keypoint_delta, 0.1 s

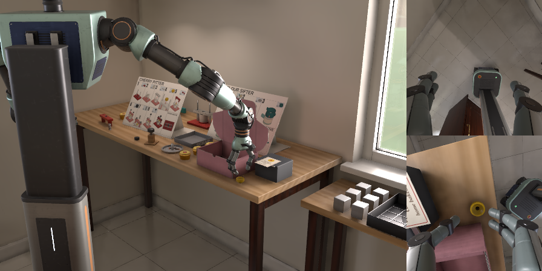R 149 737 1719, -1 100 0, -84 -1 -54, 51, tips 0 -35 145, 12 33 146, -12 33 146. L -677 607 1998, 0 100 0, 100 0 -10, 126, tips 0 75 145, 12 -74 147, -12 -74 147. Base. Camera 796, 0 32 95, 100 1 0

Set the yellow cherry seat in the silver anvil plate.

R499513496496500498504500502t500500500i500500500m500500500 L500500500
